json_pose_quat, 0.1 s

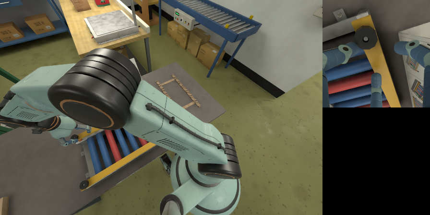R 375 444 114, 4 -3 -100, 67 -74 5, 59, tips 0 -36 146, 33 19 147, -33 19 147. Base. Head -31 60. Camera 30 175 645, 43 -25 -87, -51 -86 0
{"arm": {"position": [0.375, 0.444, 0.114], "rotation": [0.023, 0.932, 0.362, 0.013], "gripper": 0.059, "thumb": [0.000, -0.036, 0.146], "index": [0.033, 0.019, 0.147], "middle": [-0.033, 0.019, 0.147]}, "base": [0.000, 0.000, 0.000], "head": [-0.539, 1.050]}

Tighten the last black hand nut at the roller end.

{"arm": {"position": [0.371, 0.470, 0.112], "rotation": [0.007, 0.932, 0.363, 0.002], "gripper": 0.049, "thumb": [0.000, -0.031, 0.147], "index": [0.029, 0.017, 0.147], "middle": [-0.029, 0.016, 0.147]}, "head": [-0.537, 1.050]}
